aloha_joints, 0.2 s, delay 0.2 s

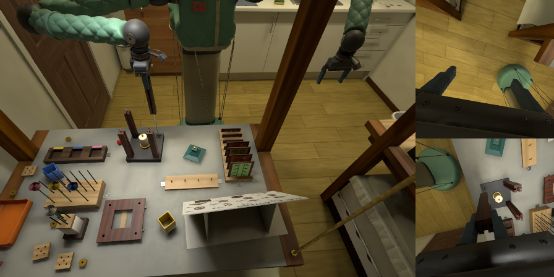R joints 76 68 -74 134 -92 96 -20, 552 -298 373, 0 0 -100, 100 -10 0, 26. L joints 16 107 -39 126 91 -63 27, 478 598 284, 0 0 -100, 0 -100 0, 110. Torso joints 830. Base. Camera 1317 -161 937, -62 10 -78, 12 99 3
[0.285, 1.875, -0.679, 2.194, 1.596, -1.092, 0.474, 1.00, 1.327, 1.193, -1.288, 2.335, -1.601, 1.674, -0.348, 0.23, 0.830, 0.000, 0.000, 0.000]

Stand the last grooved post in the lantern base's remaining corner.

[0.287, 1.877, -0.679, 2.194, 1.598, -1.092, 0.472, 1.00, 1.226, 1.193, -1.384, 2.320, -1.759, 1.557, -0.358, 0.09, 0.829, 0.000, 0.000, 0.000]
